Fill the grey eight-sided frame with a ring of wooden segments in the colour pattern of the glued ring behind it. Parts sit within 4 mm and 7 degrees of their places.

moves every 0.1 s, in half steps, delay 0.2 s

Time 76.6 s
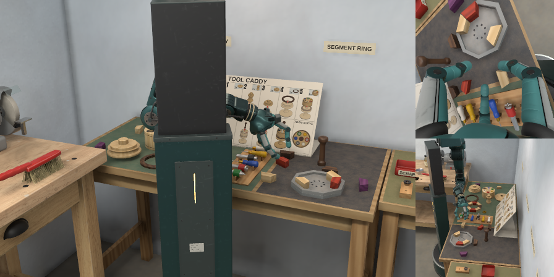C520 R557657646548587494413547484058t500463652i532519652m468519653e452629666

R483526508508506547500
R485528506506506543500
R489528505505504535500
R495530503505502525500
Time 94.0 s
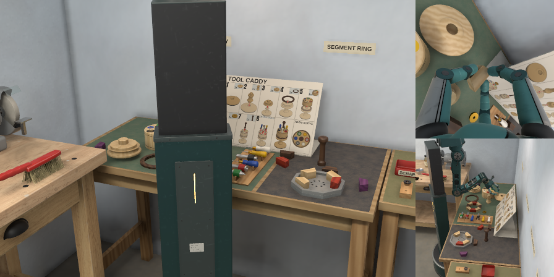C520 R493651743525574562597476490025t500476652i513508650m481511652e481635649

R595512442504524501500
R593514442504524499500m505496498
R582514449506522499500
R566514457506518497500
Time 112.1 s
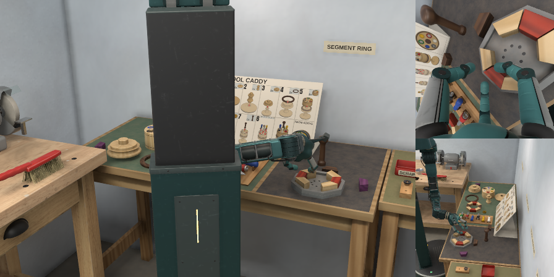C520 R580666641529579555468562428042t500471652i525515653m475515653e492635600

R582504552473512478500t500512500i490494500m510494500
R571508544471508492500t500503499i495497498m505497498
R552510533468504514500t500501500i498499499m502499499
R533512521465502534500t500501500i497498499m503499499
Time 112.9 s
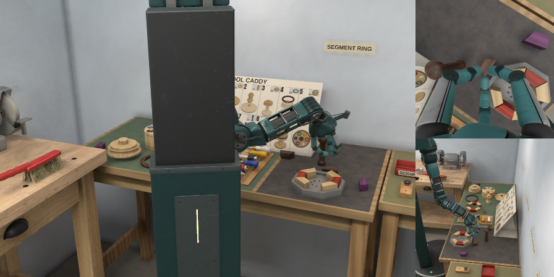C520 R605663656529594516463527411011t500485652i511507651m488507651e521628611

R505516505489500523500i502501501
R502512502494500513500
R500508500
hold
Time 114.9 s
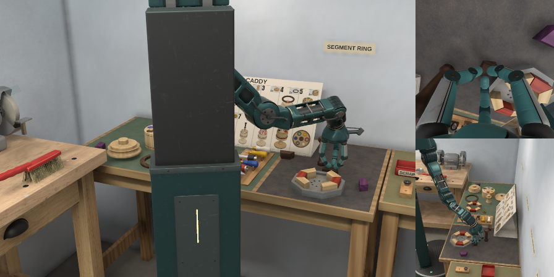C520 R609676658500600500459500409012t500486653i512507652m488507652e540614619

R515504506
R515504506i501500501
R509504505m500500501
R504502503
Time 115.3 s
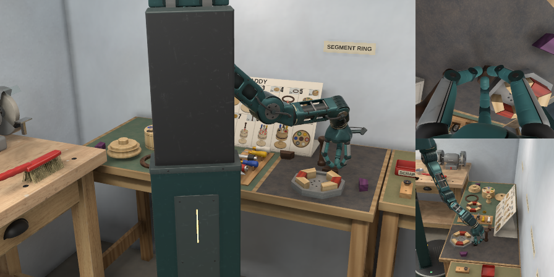C520 R613676659500600500459500409012t500486653i512507652m487507652e544610621

R500496500
R498488500t500497500i502501500m497502501
R498478498t500492500i507504500m492505500
R495470493t500487500i511507500m488507500
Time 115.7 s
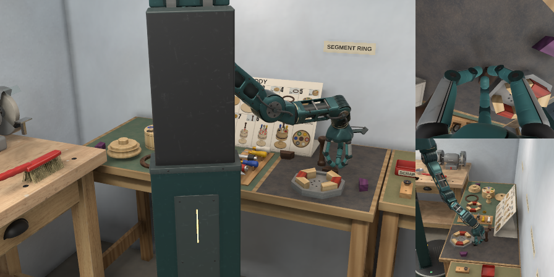C520 R613675659500600500459500409013t500486653i513507653m487507653e545609621

R491468491t500487500i511507500m489506500
R491474493t500499500i501500500m499500500
R495484495t500499500i502501500m499501500
Rt500494500i506503500m495503500
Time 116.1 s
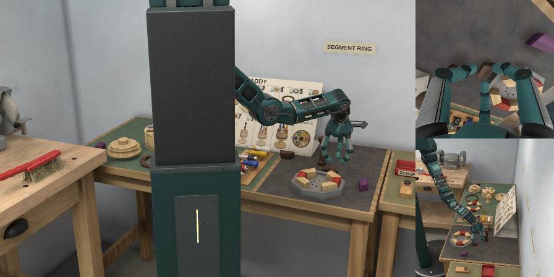C520 R612669658500600500459501409038t500472653i523513653m476514653e543611620

Rt500488500i510506500m490506500
hold
hold
hold
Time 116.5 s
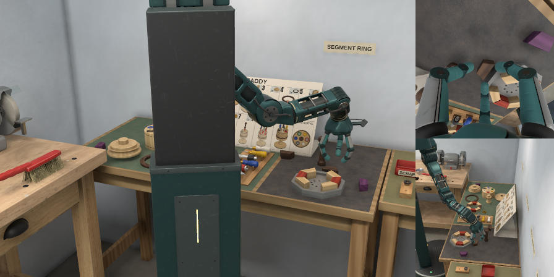C520 R612668658500600500459500409051t500465653i529517653m471517653e542612620

hold
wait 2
R510512489
R517524478500502500500
R515528478
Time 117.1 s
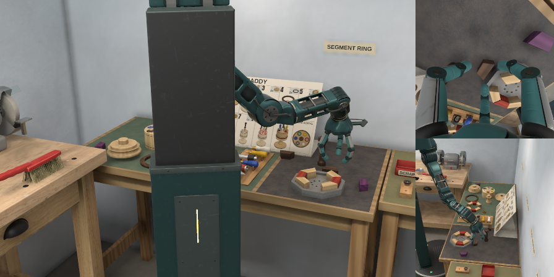C520 R612668658500600500459500409058t500462653i532518653m468519653e542612620

R510528485500500500500
R505526493
R500520498
R500514502
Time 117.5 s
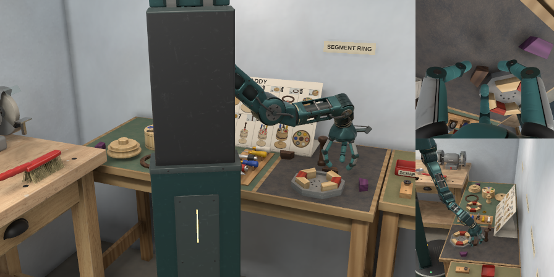C520 R615673654500600500458500409058t500462653i532518653m468519653e545610618

R500510502
R501504504
R503502508
R506500513
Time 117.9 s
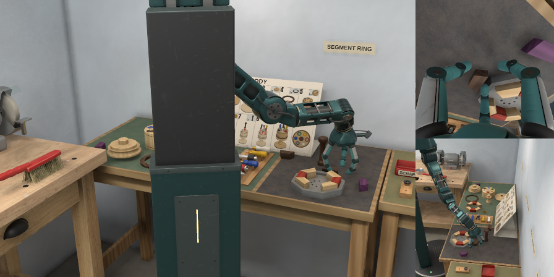C520 R615677654500600500459500409058t500462653i532518653m468519653e545609618

R506500513
R505500511
R505498509
hold
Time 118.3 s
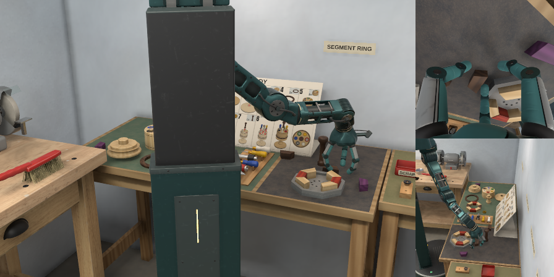C520 R616678656500600500459500409058t500462653i532518653m468519653e547607620

R500498502
R498490498
R496480497
R484470502
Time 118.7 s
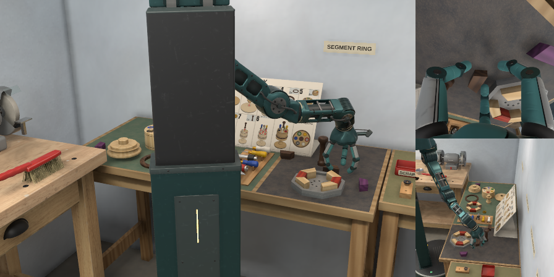C520 R617677657500600500459500409058t500462653i532518653m468519653e548606621

R471464508
R462468511
R464476511
R479488507
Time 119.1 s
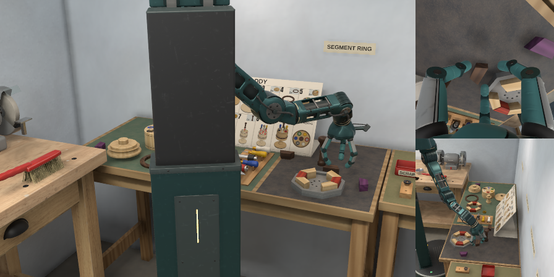C520 R613671658500600500458500409058t500462653i532518653m468519653e543611620

hold
hold
hold
hold
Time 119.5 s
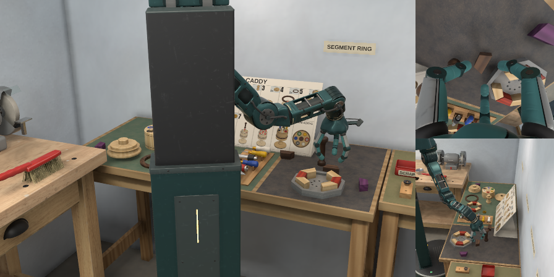C520 R608668659500600500458500409058t500462653i532518653m468519653e539614620

hold
R500508502500496500500
R500520502500492500500
R500528502500494500500
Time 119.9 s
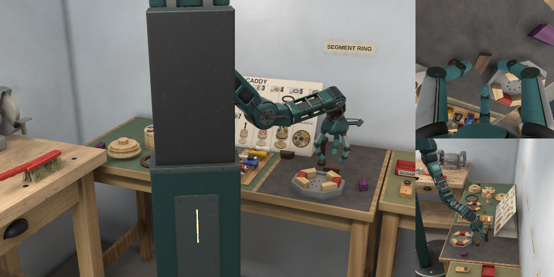C520 R609668659500600500459500409058t500462653i532518653m468519653e539614620

R502532500500496500500t500503500i498499500m502499500
R502532500t500504499i495497499m505497499
R500528500t500502500i497499500m502499500
R498522500t500502499i497498499m503498499
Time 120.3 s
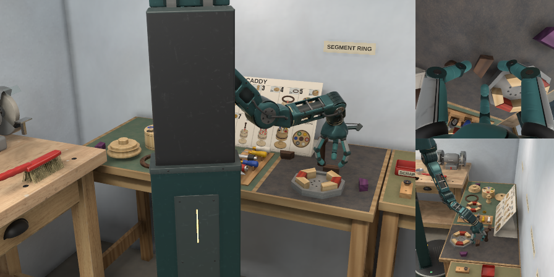C520 R609674660500600500463500407057t500463653i532518653m468519653e540613620

R500516500t500505499i495497498m505497498
R500510500t500501500i498499500m502499500
Rt500503500i495497499m505497499
Rt500499501i503501501m498501501
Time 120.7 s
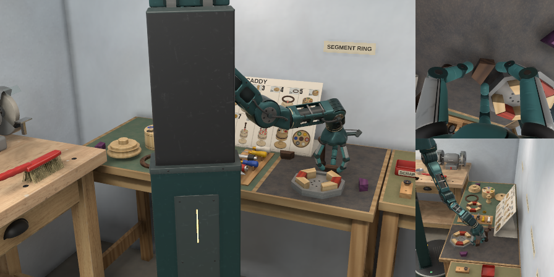C520 R609679660500600500463500407048t500467652i527516652m472516652e541613620

Rt500501501i500500501m500500501
Rt500504500i497499501m502499501
Rt500505500
Rt500505500i496497500m504498500
Rt500499500i499500500m505497500
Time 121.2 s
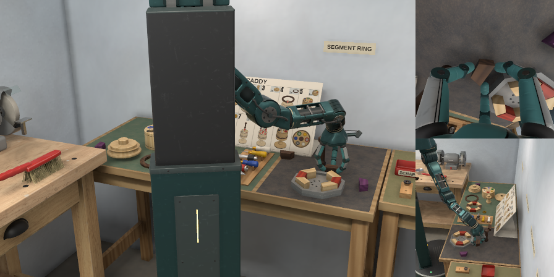C520 R609679660500600500463500407043t500470653i525515653m474515652e541613620

Rt500499500
Rm505497500
Rt500504499i497498499m502499499
Rt500508498i493496498m504497498
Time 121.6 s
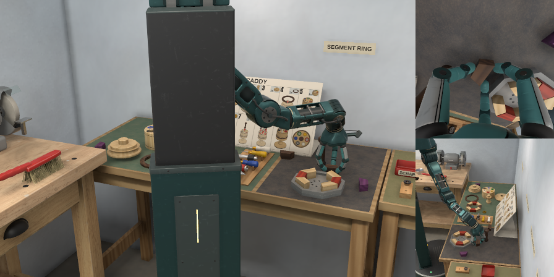C520 R609679660500600500463500407038t500470653i523513653m478513653e541613620

Rt500507498
Rt500507498m504497498
Rt500506498i496497498m504497498
Ri497498498m504497498
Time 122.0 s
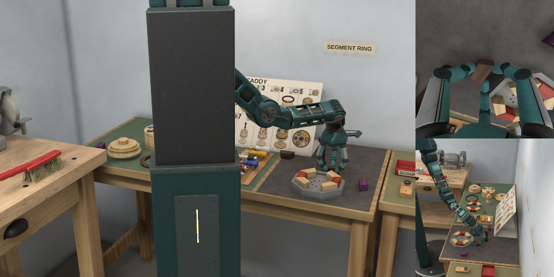C520 R609679660500600500463500407034t500471653i521512652m480512652e541613620

Rm503497498
Ri498498499m503497499
R500496500i498497499m502497499
R500476500i498497499m502497499
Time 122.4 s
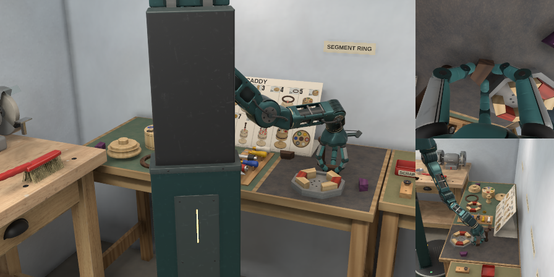C520 R609679660500600500463500407034t500471653i520512652m480511652e541613620

R500454498500500498500i498497499m502496499
R501438494505502491500i498497499m502496499
R502432488511506481500i498497499m502496499
R498442484516506470500i498497500m502496499
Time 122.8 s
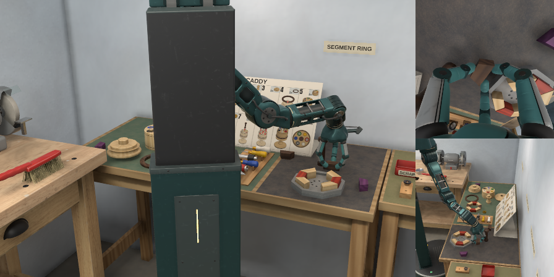C520 R609674660501600500463500407034t500471653i520512652m480512652e540614620

R493458481520502458500t500507498i498497500m502496499
R487470480521500450500i498497499m502496499
R483474477521500446500i498496499m502496499
R479480475521500446500i499496499m502496499
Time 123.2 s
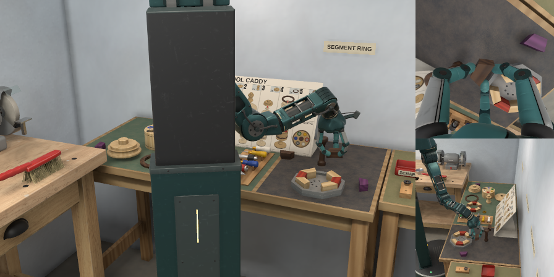C520 R609662657523597511462519409034t500471653i520512652m480512652e528623614

R476486468519500450500i499496499m502496499
R466494451509502461500i499496499m502496499
R454498435498502473500i499496499m502496499
R443500417490504486500i499496499m502496499
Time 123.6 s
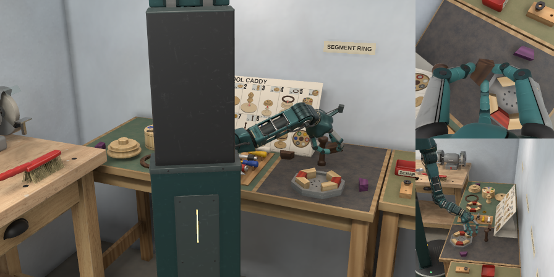C520 R606656652557578525475546415034t500471653i520512652m480512652e506633605

R438502407486504498500i499496499m502496499
R444506411484504512500i499496499m502496499
R454510423485506524500i499496499m502496499
R471516444485504538500i499496499m502496499
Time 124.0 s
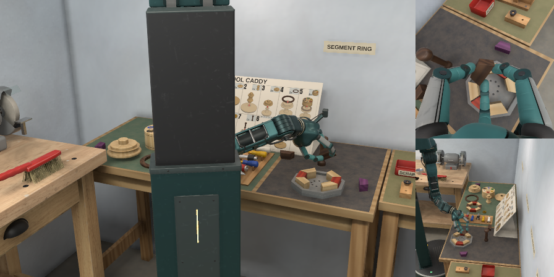C520 R595656634566572520479544413034t500471653i520512652m480512652e488636600

R485518464485504550500i499496499m502496499
R492520473486504559500i499496499m502496499
R493522479488504559500i499496499m502496498
R494520483491502553500i499496499m502496498
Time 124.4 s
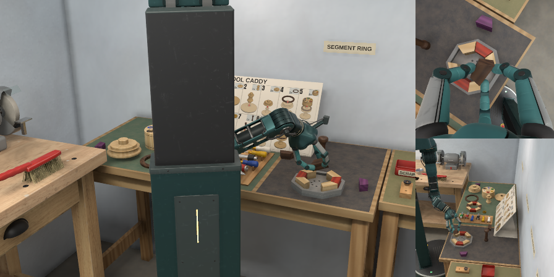C520 R587659621546588510468527409034t500471653i520512652m480512653e492635600

R496520487492502545500i499496499m502496499
R497522492494502531500i499496499m501496499
R499520496497500520500i499496499m502496499
Ri499496499m502496499
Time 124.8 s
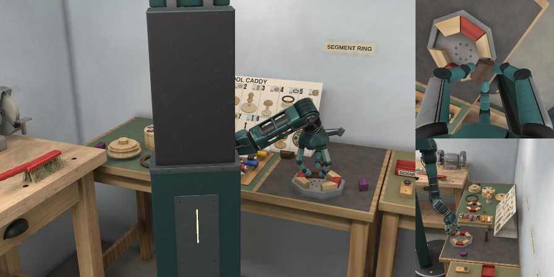C520 R584664617509600502459505409034t500471653i520512652m480511652e511632600

R500502500500500502500i499496499m502496499
Ri499496499m502496499
R500500500i499496499m502496499
R500502500i499496499m502496499
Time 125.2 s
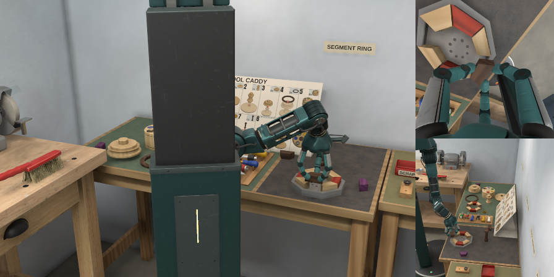C520 R584667616500600500459500409034t500471653i520512652m480512652e514631600

R500508500i499496499m502496499
R500514502500502498500i499496499m502496499
R500516502i499496499m502496499
R498518500i499496499m502496499
R498518500i499496499m502496499
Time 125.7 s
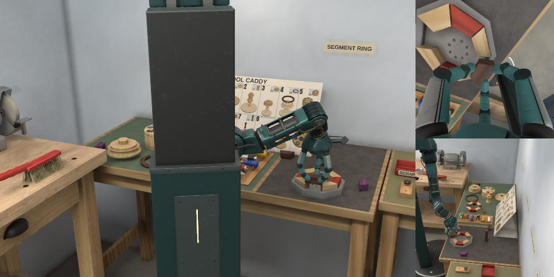C520 R584668616500600500459500409034t500471653i520512652m480512652e514631600

R500516502i499496499m502496499
R503510505i499496499m502496499
R503506506i499496499m502496498
R503502506i499496499m502496498
